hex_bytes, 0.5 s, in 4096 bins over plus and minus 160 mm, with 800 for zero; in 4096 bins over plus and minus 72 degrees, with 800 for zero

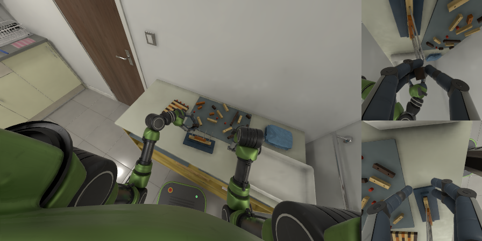R 294 645 261, 0 100 0, -46 0 -89, 34, tips 0 -26 146, 12 25 147, -12 25 147. L 76 590 348, 78 63 -6, 30 -28 91, 6, tips 0 14 145, 12 -6 146, -12 -12 147. Base. Camera 801, 0 84 54, 100 0 0

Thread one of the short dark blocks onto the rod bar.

7FC8027FF800800800B9F800800800800800800800800800783A1C8798B291085AFFF800800800800800800800800800800800800
